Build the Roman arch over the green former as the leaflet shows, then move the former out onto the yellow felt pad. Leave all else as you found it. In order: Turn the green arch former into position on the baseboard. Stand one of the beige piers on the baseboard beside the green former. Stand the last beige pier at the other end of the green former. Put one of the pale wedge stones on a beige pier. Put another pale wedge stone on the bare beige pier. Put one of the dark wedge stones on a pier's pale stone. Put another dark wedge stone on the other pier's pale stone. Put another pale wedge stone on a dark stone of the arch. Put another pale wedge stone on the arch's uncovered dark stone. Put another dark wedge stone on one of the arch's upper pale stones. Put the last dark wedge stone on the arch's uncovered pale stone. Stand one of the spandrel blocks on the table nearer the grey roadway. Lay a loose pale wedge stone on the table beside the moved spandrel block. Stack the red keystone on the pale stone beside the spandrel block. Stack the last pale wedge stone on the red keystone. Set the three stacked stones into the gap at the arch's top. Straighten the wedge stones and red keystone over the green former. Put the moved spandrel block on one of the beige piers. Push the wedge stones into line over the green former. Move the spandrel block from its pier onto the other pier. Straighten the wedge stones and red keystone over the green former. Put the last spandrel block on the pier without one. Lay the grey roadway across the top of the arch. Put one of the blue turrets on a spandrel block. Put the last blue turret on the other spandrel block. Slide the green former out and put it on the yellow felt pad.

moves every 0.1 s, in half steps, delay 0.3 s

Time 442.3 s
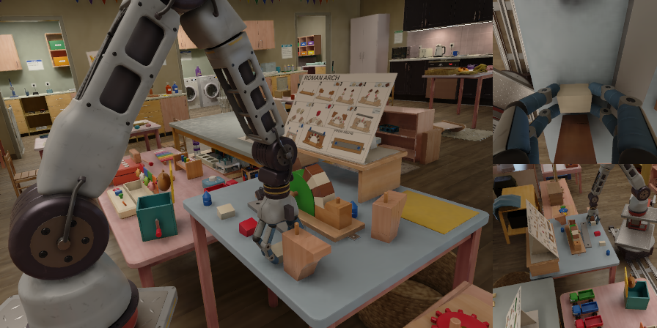C518 R512609420501600500587499549042t518471646i518529647m482529646r482471646e473464395

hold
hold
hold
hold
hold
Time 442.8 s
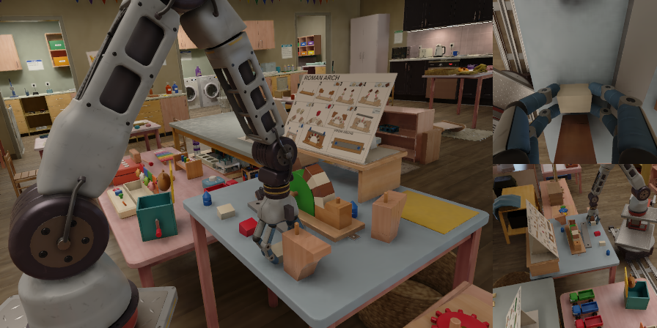C518 R512609420501600500587499549042t518471646i518529647m482529646r482471646e473464395

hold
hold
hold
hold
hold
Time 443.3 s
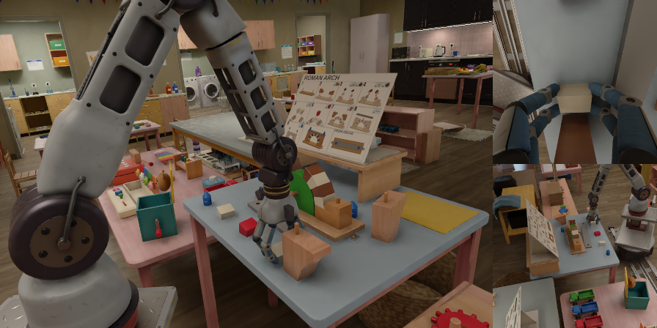C518 R512609420501600500587499549042t518471646i518529647m482529646r482471646e473464395

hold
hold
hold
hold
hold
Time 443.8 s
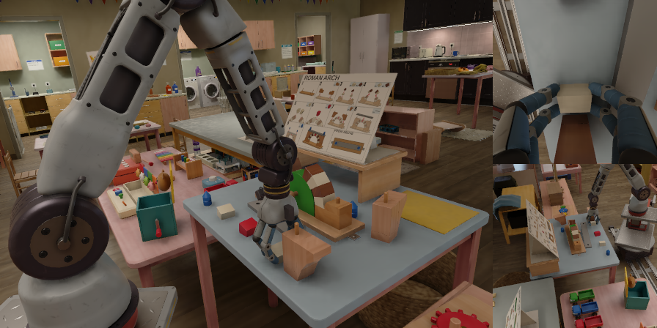C518 R512609420501600500587499549042t518471646i518529647m482529646r482471646e473464395

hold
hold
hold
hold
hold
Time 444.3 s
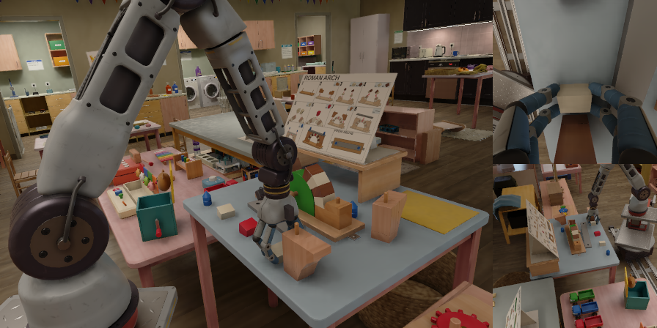C518 R512609420501600500587499549042t518471646i518529647m482529646r482471646e473464395

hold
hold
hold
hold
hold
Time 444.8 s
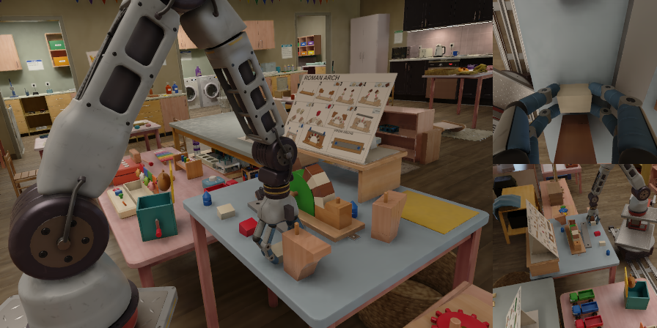C518 R512609420501600500587499549042t518471646i518529647m482529646r482471646e473464395

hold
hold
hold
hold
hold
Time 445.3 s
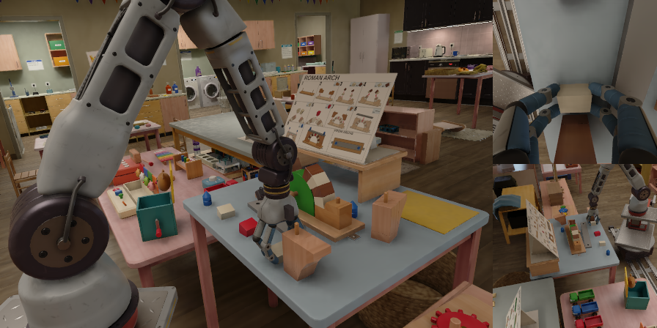C518 R512609420501600500587499549042t518471646i518529647m482529646r482471646e473464395

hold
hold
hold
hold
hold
